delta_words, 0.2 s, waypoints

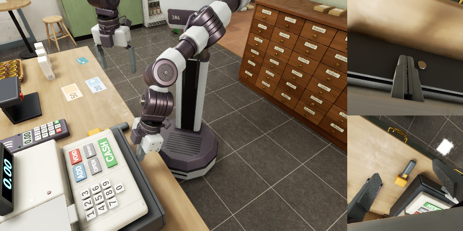R -198 366 632, 0 100 0, 97 0 -24, 104. L -117 556 368, -32 93 -18, 50 1 -86, 0. Camera 606, 0 69 72, 100 0 0

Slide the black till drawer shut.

R left 4 down 1 near 2 L right 42 up 23 away 26 tipaway 2 tipright 5 open 40
